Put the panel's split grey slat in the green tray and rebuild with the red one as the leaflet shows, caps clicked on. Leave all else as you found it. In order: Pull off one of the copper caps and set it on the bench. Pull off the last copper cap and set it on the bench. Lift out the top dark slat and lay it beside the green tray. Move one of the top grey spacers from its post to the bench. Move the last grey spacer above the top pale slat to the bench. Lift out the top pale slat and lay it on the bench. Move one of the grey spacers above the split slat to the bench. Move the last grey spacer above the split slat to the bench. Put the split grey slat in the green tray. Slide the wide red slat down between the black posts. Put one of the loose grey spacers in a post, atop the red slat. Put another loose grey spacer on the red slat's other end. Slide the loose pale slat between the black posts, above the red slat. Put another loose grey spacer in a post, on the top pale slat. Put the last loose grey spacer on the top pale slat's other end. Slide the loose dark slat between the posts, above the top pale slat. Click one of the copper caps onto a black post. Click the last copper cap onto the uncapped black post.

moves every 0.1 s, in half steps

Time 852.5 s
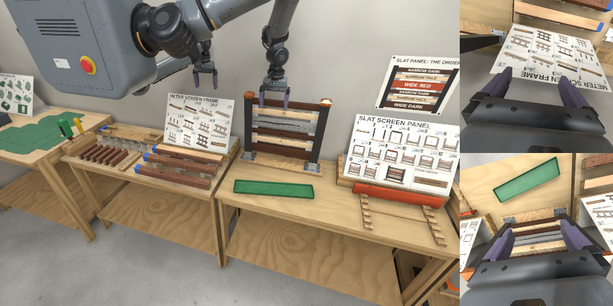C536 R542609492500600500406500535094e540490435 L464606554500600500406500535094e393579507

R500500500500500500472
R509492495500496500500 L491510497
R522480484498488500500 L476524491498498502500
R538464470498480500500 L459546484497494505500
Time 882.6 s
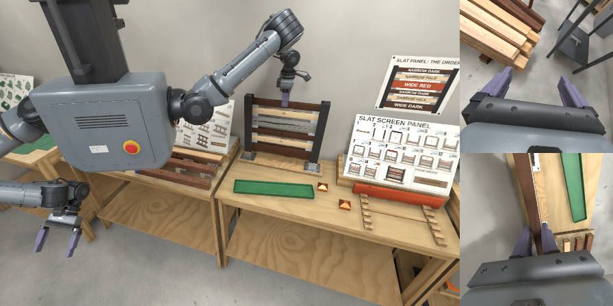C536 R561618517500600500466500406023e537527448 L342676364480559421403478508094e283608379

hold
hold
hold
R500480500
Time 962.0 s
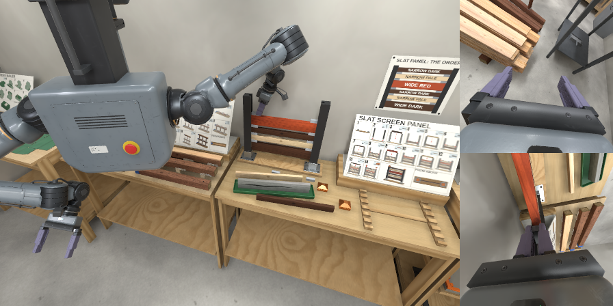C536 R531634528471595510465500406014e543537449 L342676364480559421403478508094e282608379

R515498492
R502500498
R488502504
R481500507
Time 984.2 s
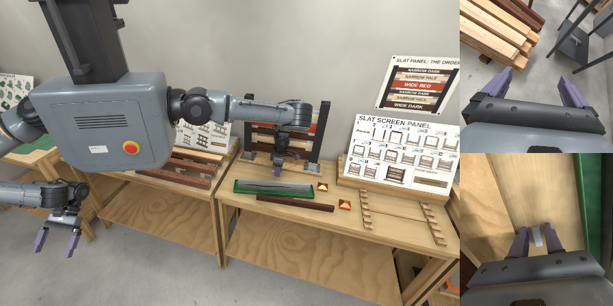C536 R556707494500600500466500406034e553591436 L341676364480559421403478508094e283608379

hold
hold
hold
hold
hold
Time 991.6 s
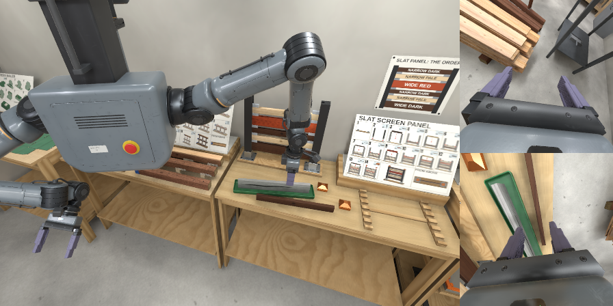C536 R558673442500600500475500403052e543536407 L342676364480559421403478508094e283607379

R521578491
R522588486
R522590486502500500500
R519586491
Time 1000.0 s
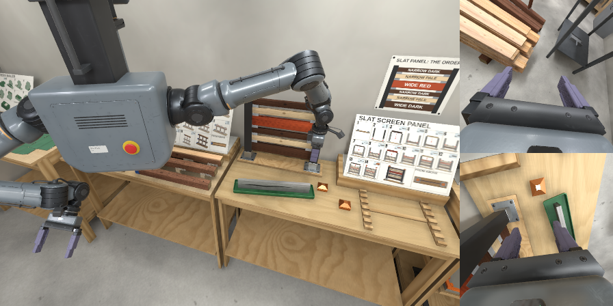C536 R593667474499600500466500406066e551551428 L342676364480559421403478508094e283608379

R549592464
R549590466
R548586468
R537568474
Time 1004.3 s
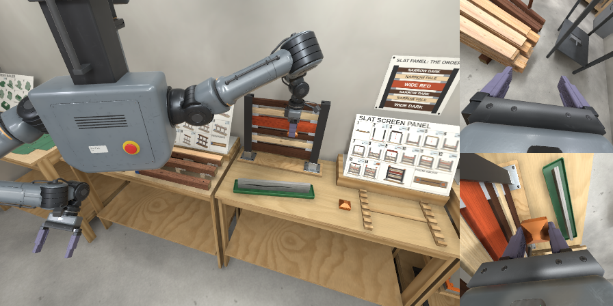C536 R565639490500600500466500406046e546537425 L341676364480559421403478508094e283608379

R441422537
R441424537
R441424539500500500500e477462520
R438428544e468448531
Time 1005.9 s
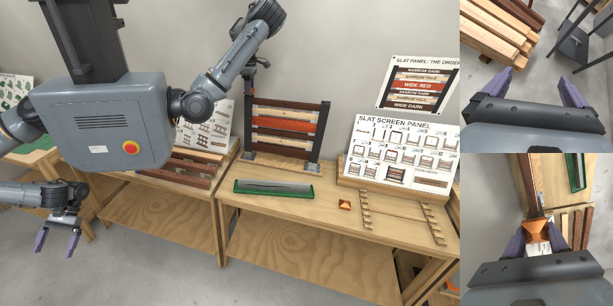C536 R519607533500600500465500406046e526519459 L342676364480559421403478508094e283607379

R502522500
R502512500
hold
hold
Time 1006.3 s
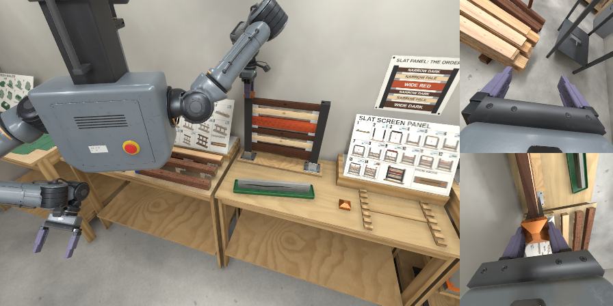C536 R519610532500600500466500406046e527520459 L341676364480559421403478508094e283607379

R500506500
R500512500
R502518500
R500522498
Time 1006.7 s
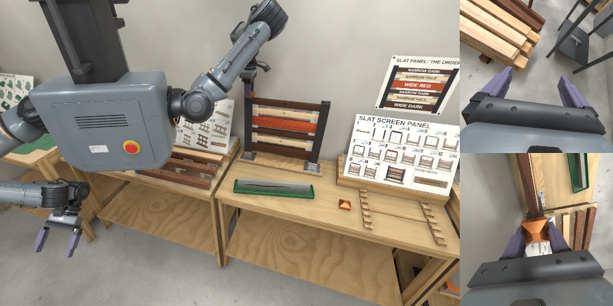C536 R519610533500600501466500406046e527520459 L342676364480559421403478508094e283607379

R499522496
hold
R501512494
R501504494
R502502498
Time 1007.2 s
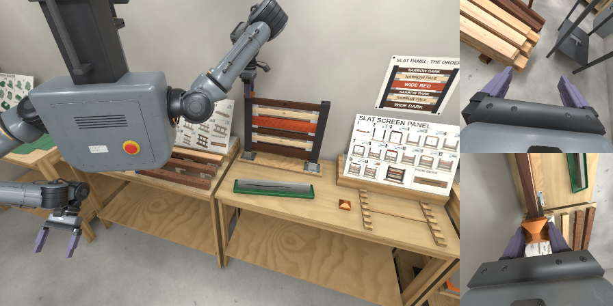C536 R518610532500600500466500406046e527520459 L341676364480559421403478508094e283608379

R502502500
hold
hold
R500502500500500498520
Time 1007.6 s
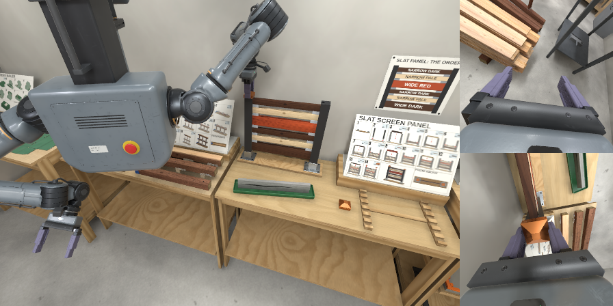C536 R519610532500600500466500406046e527520459 L341676364480559421403478508094e283607379

hold
hold
hold
R502500500500500500500
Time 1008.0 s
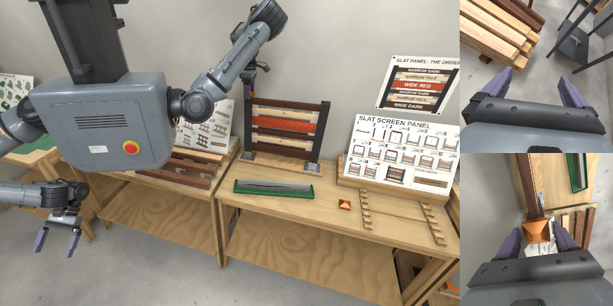C536 R519611532500600500466500406066e527520459 L342676364480559421403478508094e283607379

R500500500
R500500500
hold
hold
R500480500
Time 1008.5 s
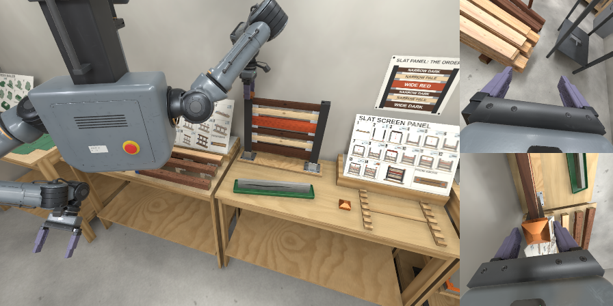C536 R519611532500600500466500406066e527520459 L341676364480559421403478508094e283607379

R500458500
R503448495
R510452484
R525478464
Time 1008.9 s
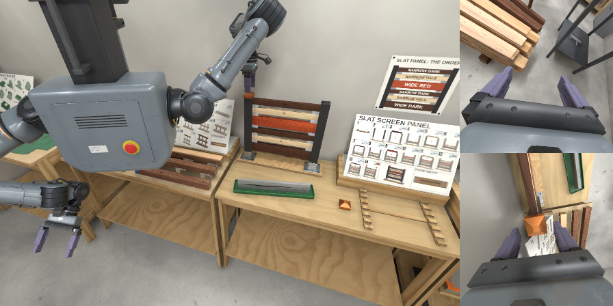C536 R520600531500600500466500406066e525516456 L341676364480559421403478508094e283607379

R542506441
R553522423
R556526417e535516422
R558530416e520508422
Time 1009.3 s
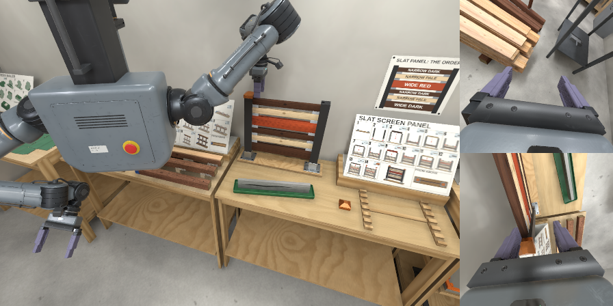C536 R531604515500600500466500406066e533519441 L342676364480559421403478508094e283608379

R558532416e519512424
R560536418
R561540422
R564548427
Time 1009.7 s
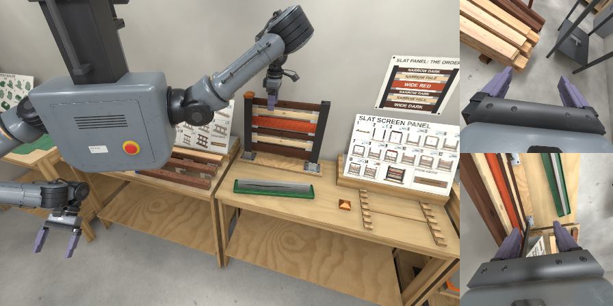C536 R544612497499600500466500406066e538524424 L342676364480559421403478508094e283608379

R565554433
R566558439
R564562444
R565566448
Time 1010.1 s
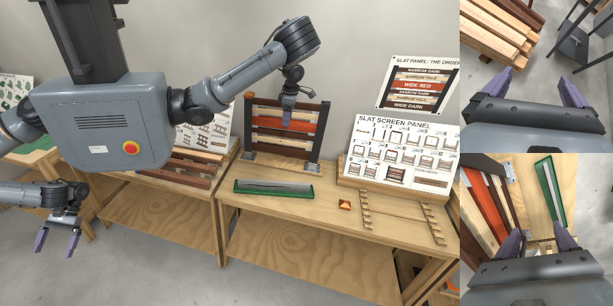C536 R559625483499600500466500406066e540529416 L342676364480559421403478508094e283608379

R565568450
R565568450
R563568450
R565568450
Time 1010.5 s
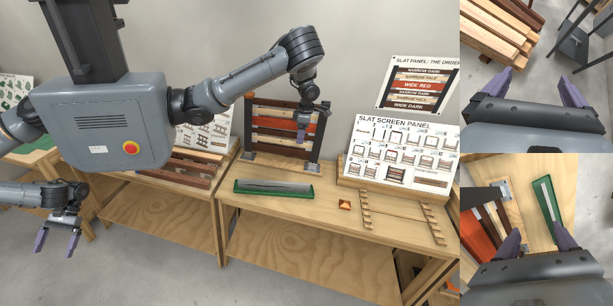C536 R572639473499600500466500406066e543534414 L341676364480559421403478508094e283608379

R565568450
R563568450
R563568450
R565568450
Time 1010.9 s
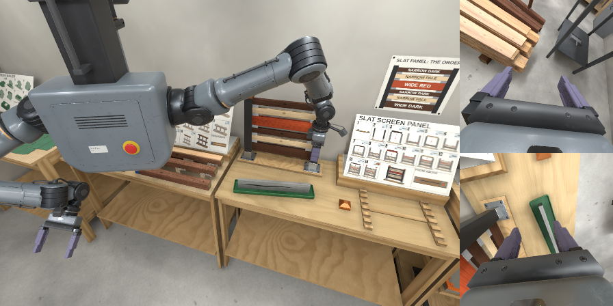C536 R588656461499600500466500406066e547541416 L341676364480559421403478508094e283608379

R565568450
R565568450
R563568452
R563568452
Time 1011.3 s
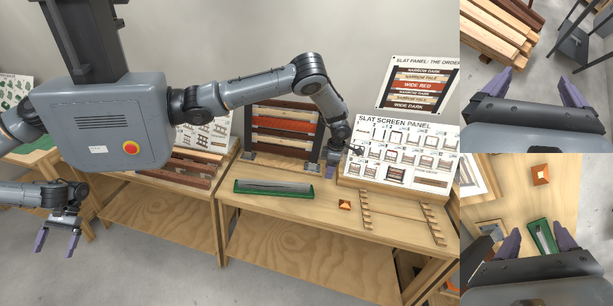C536 R603672449499600500466500406066e551552420 L342676364480559421403478508094e283608379

R565568450
R565568452
R560566454
R547552464
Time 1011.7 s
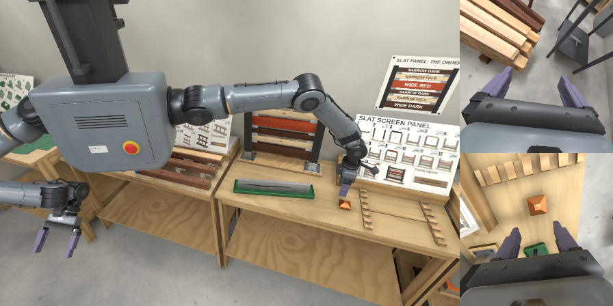C536 R615685439499600500466500406066e555569426 L342676364480559421403478508094e283608379

R533536477
R517518489
hold
hold
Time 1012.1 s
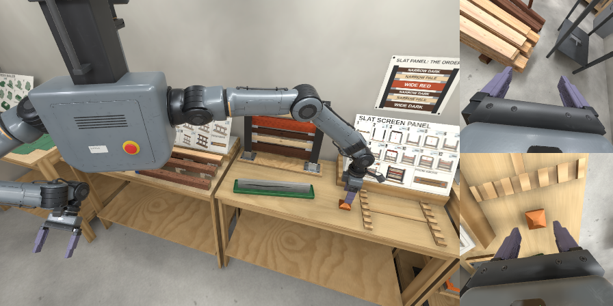C536 R621692435500600500466500406066e555576429 L341676364480559421403478508094e283608379

hold
R500516500
R500532500
R500550500
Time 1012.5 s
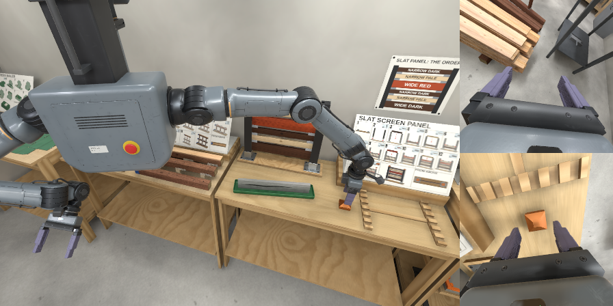C536 R621694435500600500466500406066e555579430 L342676364480559421403478508094e283608379

R502558500
R500552502
R500536500
R500518500
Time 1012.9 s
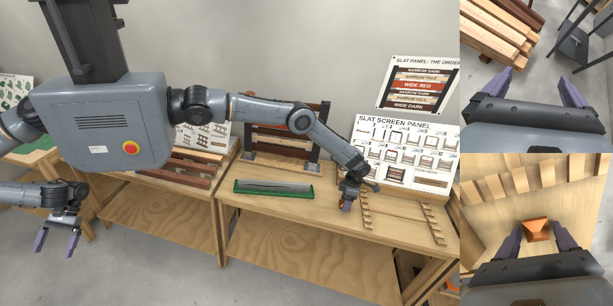C536 R621705435499600500466500406066e553592433 L341676364480559421403478508094e283608379

hold
hold
R500500500500500500471
hold
hold
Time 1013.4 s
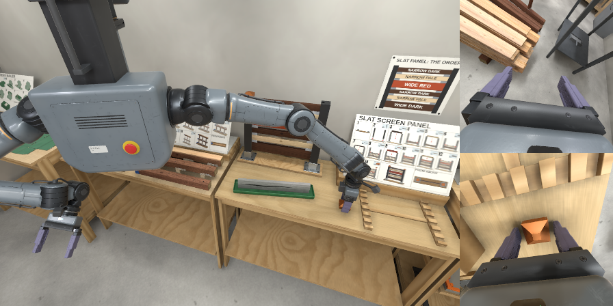C536 R621706435500600500466500406066e553593433 L341676364480559421403478508094e283608379

hold
hold
hold
hold
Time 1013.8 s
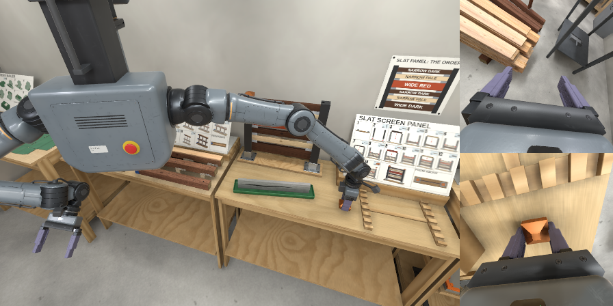C536 R621706435500600500466500406046e553593433 L341676364480559421403478508094e283608379

hold
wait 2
R502478500
R502454502500500498500
R501430506500502498500
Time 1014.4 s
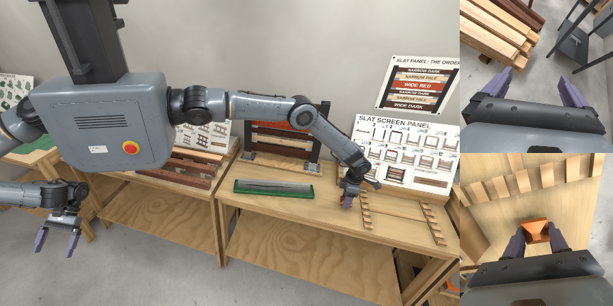C536 R622700435501600500465501406046e554586432 L341676364480559421403478508094e283608379

R494418511
R486410524
R482406541e497426478
R480404554
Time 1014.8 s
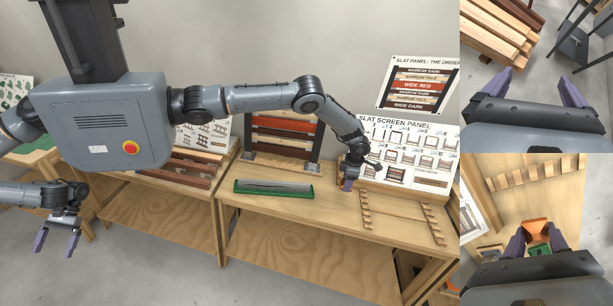C536 R618679442501600500465500406046e555568425 L341676364480559421403478508094e283607379

R480404556500498502500
R480406556
R482406553
R480406556
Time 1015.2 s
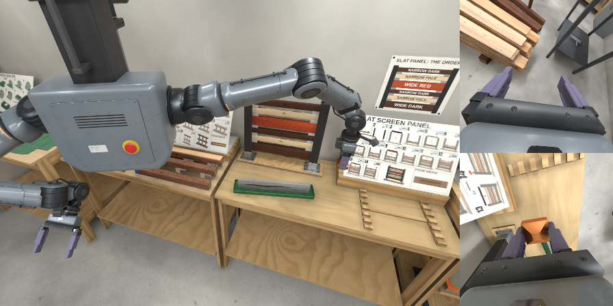C536 R614661453501600500466501406046e552555423 L341676364480559421403478508094e283607379

R480406556
R480408556
R480408556
R480408554
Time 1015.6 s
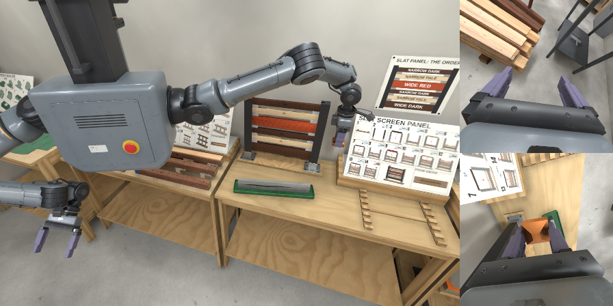C536 R610640465501600500466501406046e549545425 L341676364480559421403478508094e283607379

R480406554
R480406554
R480408554
R482408553e470452553
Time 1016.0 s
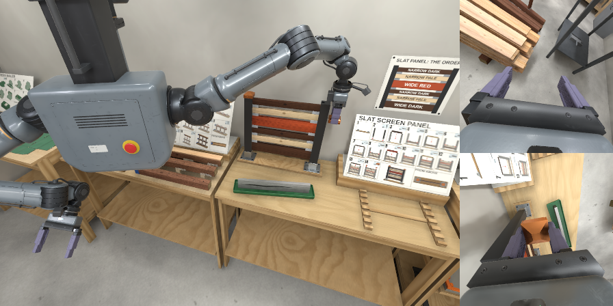C536 R605616478501600500466501406046e545535431 L341676364480559421403478508094e283607379

R482410555e461446565
R487428571e465464578
R497454587
R502484581
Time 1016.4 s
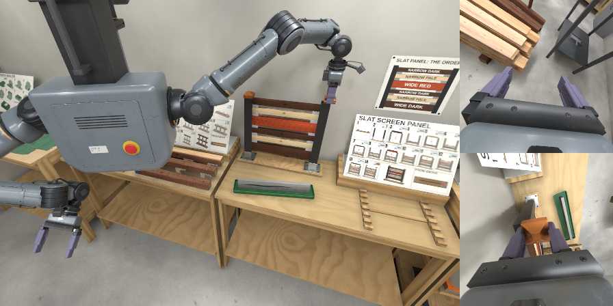C536 R603603492500600500466500406046e538528449 L342676364480559421403478508094e282608379

R503502562
R503520536
R502530514
R502530502
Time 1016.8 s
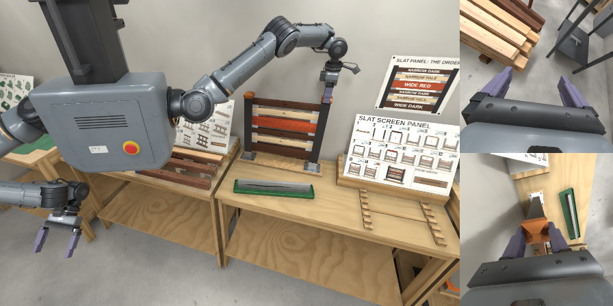C536 R603607502500600500466500406046e537532457 L341676364480559421403478508094e282608379

R500524500
R500516500
hold
R499516496
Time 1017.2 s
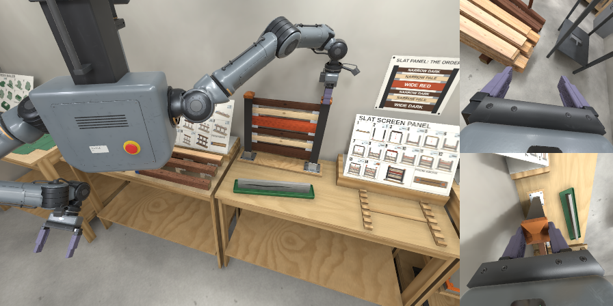C536 R603608502500600500466500406046e538533457 L342676364480559421403478508094e283608379

hold
hold
R500508498
R499498496
R499496496
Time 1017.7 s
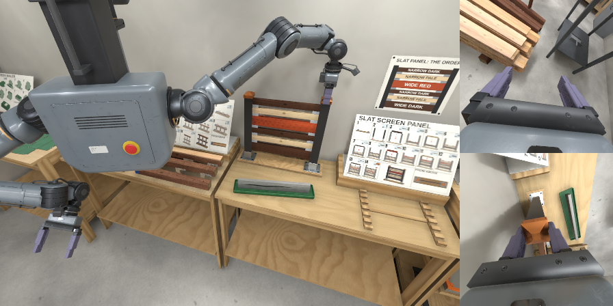C536 R603608501500600500466500406046e538533457 L341676364480559421403478508094e282608379

R502500498
R502508500
R500514500
R500514498
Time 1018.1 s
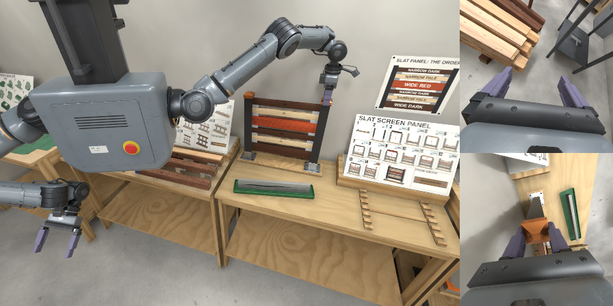C536 R603610501500600500466500406046e538533456 L341676364480559421403478508094e282608379

hold
hold
hold
R500506500
R500512500
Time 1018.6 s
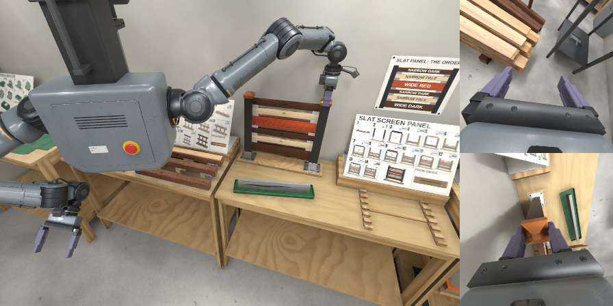C536 R603610501500600500466500406046e539533455 L342676364480559421403478508094e282608379

R500516500
R500522498
R497524496
R497520496
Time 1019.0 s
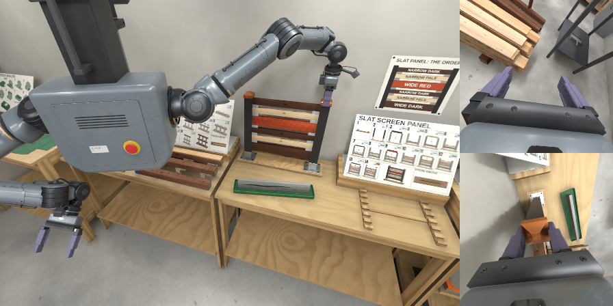C536 R603610502500600500466500406046e539533456 L342676364480559421403478508094e283608379

R497512496
R497504496
R500502498
hold
hold
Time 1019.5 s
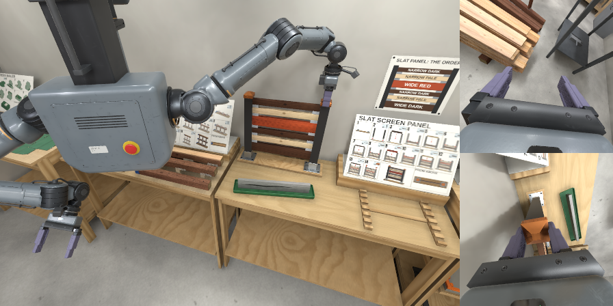C536 R603610501500600500466500406046e539533455 L342676364480559421403478508094e282608379

R500502500500500500520
hold
hold
hold
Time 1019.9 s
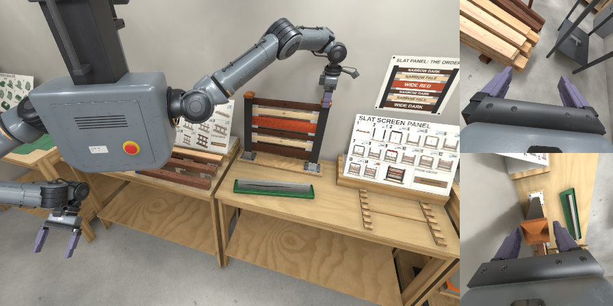C536 R603611501500600500466500406066e539533456 L341676364480559421403478508094e282608379

hold
hold
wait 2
R500482500
R500464500500500500528
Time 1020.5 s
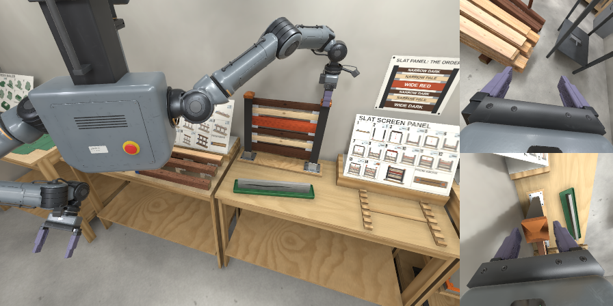C536 R603609501500600500466500406066e538533456 L341676364480559421403478508094e282608379

R501450494
R497448482
R494462458
R490484433
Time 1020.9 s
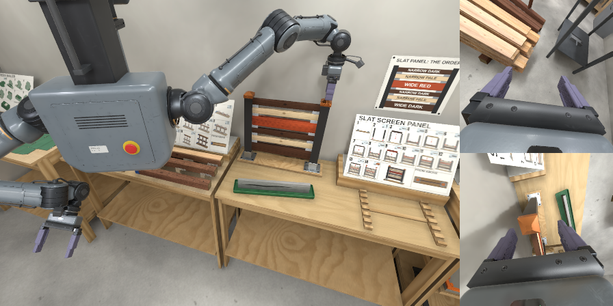C536 R602599497500600500466501406083e536527453 L342676364480559421403478508094e282608379

R487498415
R486502407
R486502407
R487502413e486476423
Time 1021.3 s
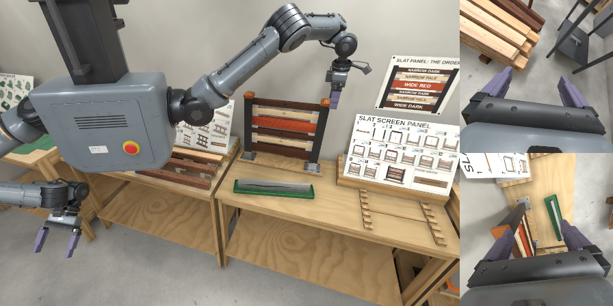C536 R600599477500600501466501406094e537523432 L341676364480559421403478508094e282608379

R489502431
R493502455
R497500478
hold
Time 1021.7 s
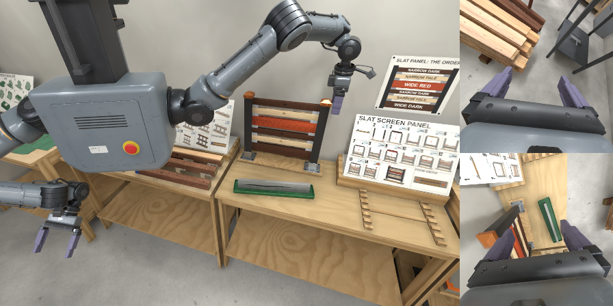C536 R598599466500600500466501406094e534520422 L341676364480559421403478508094e282608379

hold
hold
hold
hold
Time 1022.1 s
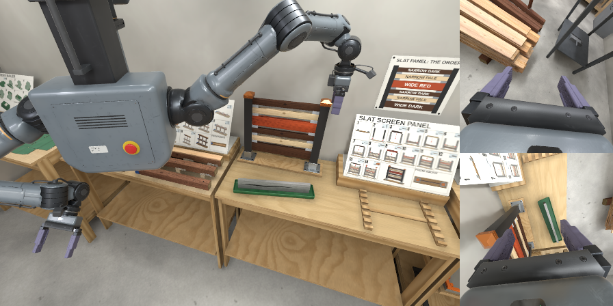C536 R598599466500600500466500406094e534520423 L341676364480559421403478508094e282608379

hold
hold
hold
hold
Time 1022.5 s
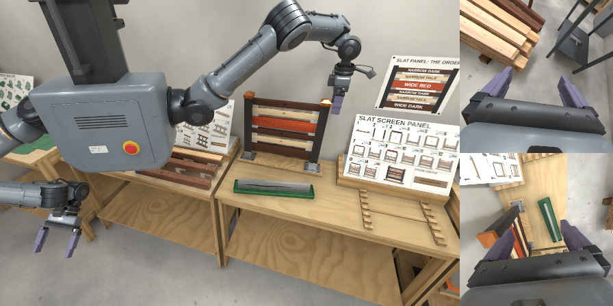C536 R598599466500600500466500406094e534520423 L341676364480559421403478508094e282608379

done
